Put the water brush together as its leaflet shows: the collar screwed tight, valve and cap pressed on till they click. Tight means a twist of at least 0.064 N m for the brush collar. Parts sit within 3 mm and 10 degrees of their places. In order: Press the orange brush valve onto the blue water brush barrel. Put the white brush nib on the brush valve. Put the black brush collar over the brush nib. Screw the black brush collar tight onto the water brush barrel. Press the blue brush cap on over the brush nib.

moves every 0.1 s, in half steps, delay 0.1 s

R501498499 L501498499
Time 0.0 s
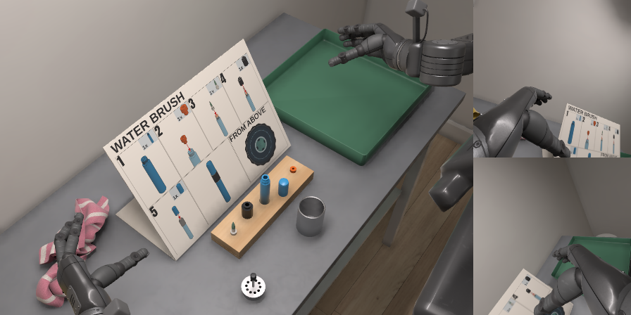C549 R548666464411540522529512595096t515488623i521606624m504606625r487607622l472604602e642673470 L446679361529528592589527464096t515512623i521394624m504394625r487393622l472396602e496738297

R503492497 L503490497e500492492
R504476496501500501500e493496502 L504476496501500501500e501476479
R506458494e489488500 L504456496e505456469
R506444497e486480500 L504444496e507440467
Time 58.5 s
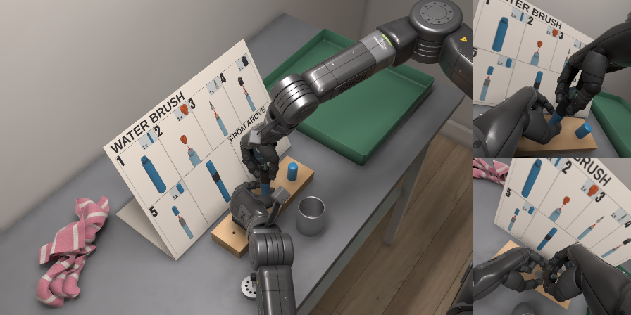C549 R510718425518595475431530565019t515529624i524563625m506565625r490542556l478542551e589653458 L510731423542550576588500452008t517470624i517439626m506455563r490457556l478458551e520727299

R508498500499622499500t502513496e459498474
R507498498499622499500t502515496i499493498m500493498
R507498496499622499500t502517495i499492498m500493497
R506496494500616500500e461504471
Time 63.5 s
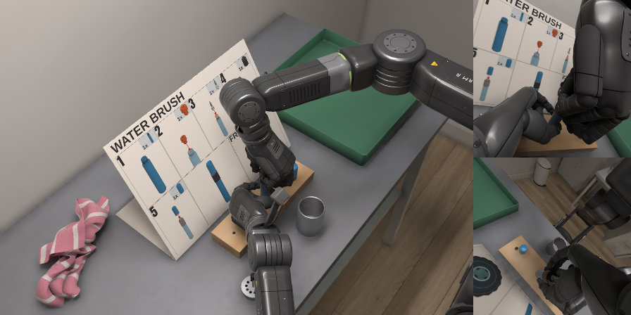C549 R511718424475595518587531461027t515526624i523567626m507568625r490540566l479539560e572660445 L510731423542550575587500451008t517470624i516439626m506455563r490457556l478458551e520727298

Rt500504500i500495500
R501498499500508500500t500504500i500494500m500495500
R501498499500526500500t500504499i500498499m500499499
R500498497500550500500t501511497i499496498m500496498r500500497l500500498
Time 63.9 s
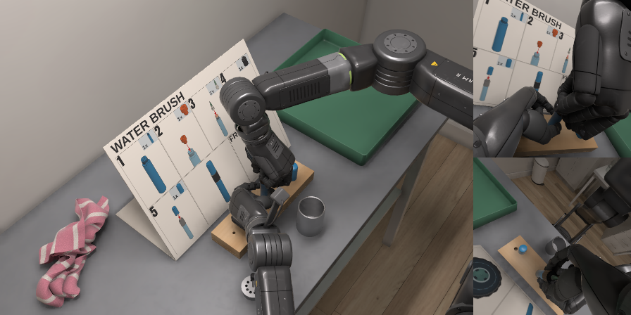C549 R511718424475595518586531458022t515527625i524564626m507565625r490540566l479539560e572661445 L510731423542550575587500451008t517470624i516439626m506455563r490457556l478458551e520727298

R499498496501580501500t502517495i499493497m499493497e509504508
R497498494501604501500t502517495i499492498m499492497r500500497l501500497
R496498496500616500500t502517495i499491498m499491497r500500497
R496498499499620501500r500500497l501500498e532504528
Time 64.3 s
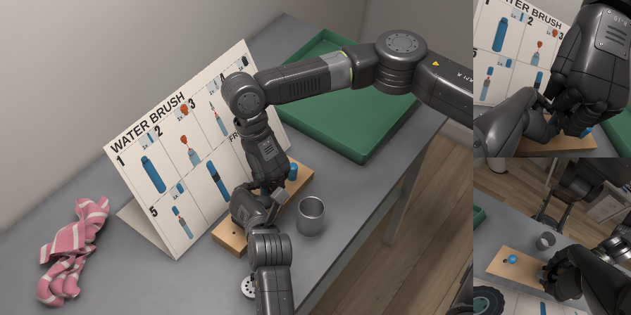C549 R511718424486595529556531423020t515530624i524563625m506565625r490540563l479540557e573662446 L510731423542550576587500451008t516470624i516439626m506455563r490457556l478458551e520727298

R494498500500622500500r500500497l500500498
R496498501501622501500r500500497l500500498
R496498501501620501500e541492532
R496498504501618501500r500501497l500501498
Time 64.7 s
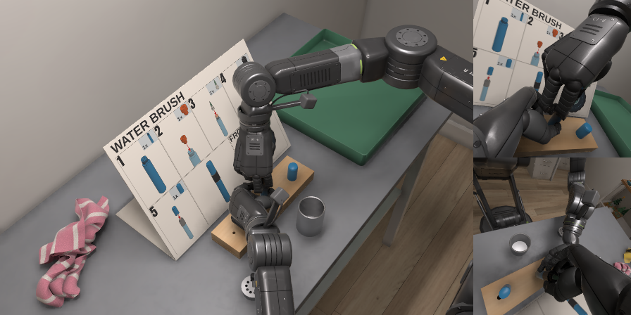C549 R510718424515595528472531409019t515530624i524562625m506565625r490540560l479540554e582662453 L510731423542550575587500451008t516470624i516439626m506455563r490457556l478458551e520727298

R497496506500620500500
R497496506500622500500e537476522
R500498506501622501500i498492497r500501499l500501498
R501498504501620501500
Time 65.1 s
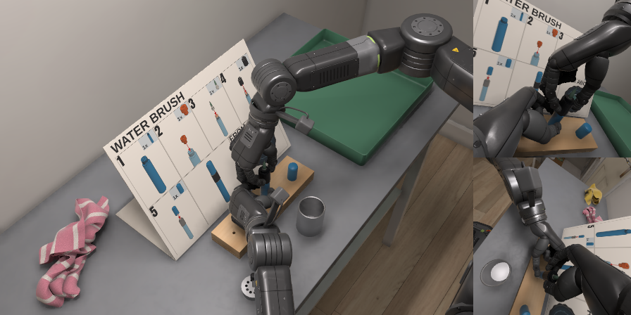C549 R510718424529595512420531449019t515530624i524562625m506565625r490541557l479541553e587659457 L510731423543550575587500451008t517469624i516439626m506455563r490457556l478458551e520727299

R503498506500620500500e511472505
R503498506500620500500t503516495r499501499
R504498504500622500500
R506498503500620500500e481482488
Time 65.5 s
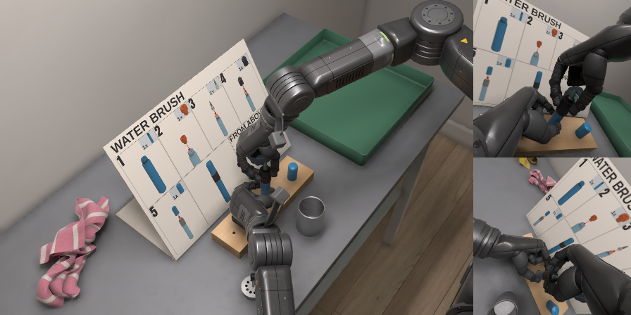C549 R510718425528595487408531524019t515530624i524562625m505565625r490542557l478541551e590654459 L510731423543550575587500451008t517469624i516439626m506455563r490457556l478458551e520727299

R507496501500622500500
R506498500500622500500
R507498498500620500500e463492475
R507498498500620500500
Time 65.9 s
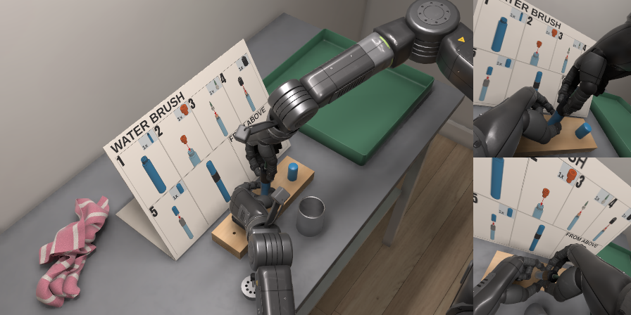C549 R510718425509595470454531584019t516530624i524563625m505565625r490542556l478541551e586652456 L510731423543550575587500451008t517470624i516439626m506455563r490457556l478458551e520727299

R508496497499620499500
R507498496499618499500e459512471
R506498494500602500500t501516495m501491496r500501500e464510474
R504498496500580500500e473506479
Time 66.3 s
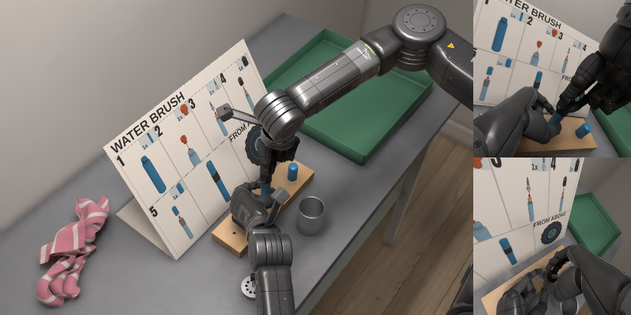C549 R511718425485595472530531590019t516530624i524563625m505565625r490542556l478541551e579652451 L510731423543550575587500451008t517470624i516439626m506455563r490457556l478458551e520727298

R504496496500546500500
hold
R501498499500504500500
hold
